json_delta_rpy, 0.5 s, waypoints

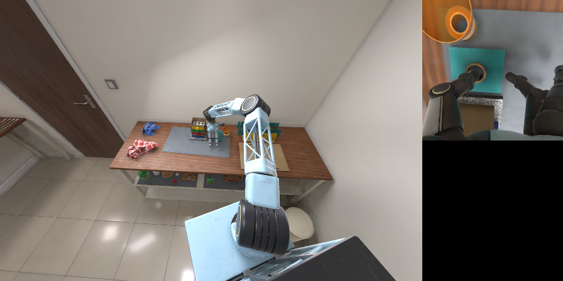R 862 -153 834, -3 -17 -99, -90 43 -4, 57, tips 0 -41 176, 30 124 157, 0 39 178, -30 122 159. Camera 15 178 1780, 63 -22 -74, -32 -95 0

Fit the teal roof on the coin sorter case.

{"arm": {"position": {"x": 0.0, "y": 0.3, "z": -23.4}, "rotation": {"roll": -0.2, "pitch": -0.4, "yaw": 0.0}, "grip": 0.28, "thumb": {"thumb_x": 0.0, "thumb_y": 5.8, "thumb_z": 0.0}, "index": {"index_x": 0.0, "index_y": 0.3, "index_z": -0.2}, "middle": {"middle_x": 0.0, "middle_y": -8.4, "middle_z": 0.0}, "ring": {"ring_x": 0.0, "ring_y": 2.0, "ring_z": -2.0}}}
